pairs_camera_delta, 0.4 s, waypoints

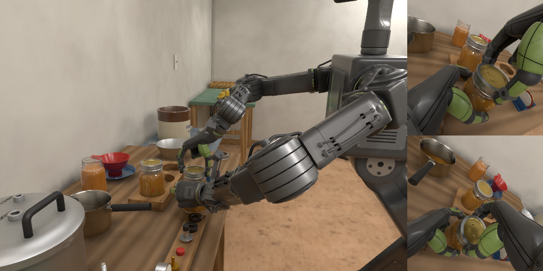R -26 107 969, -1 96 27, -91 -12 40, 65, tips 15 7 125, 24 87 125, 6 88 125, -10 42 56, -22 41 51. L -29 172 982, 16 25 95, 98 6 -18, 72, tips 14 -3 124, 23 -90 126, 7 -90 125, -10 -43 56, -22 -41 51. Base. Camera 500, 1 -96 -27

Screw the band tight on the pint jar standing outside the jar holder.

R: position x=+0 y=-1 z=+0 rotation rx=+0.0 ry=-0.2 rz=-0.1 grip=+4 thumb thumb_x=+0 thumb_y=-3 thumb_z=+0 index index_x=+0 index_y=+2 index_z=+0 middle middle_x=+0 middle_y=+2 middle_z=+0 ring ring_x=+0 ring_y=-1 ring_z=+0 little little_x=+0 little_y=+0 little_z=+0 | L: position x=+0 y=+0 z=+0 rotation rx=+0.0 ry=-0.1 rz=-0.2 grip=-15 thumb thumb_x=+2 thumb_y=-31 thumb_z=-3 index index_x=-2 index_y=+14 index_z=+0 middle middle_x=+0 middle_y=+14 middle_z=-1 ring ring_x=+0 ring_y=+0 ring_z=+0 little little_x=+0 little_y=+0 little_z=+0 | base forward=+0 left=+0 turn_left=+0.0
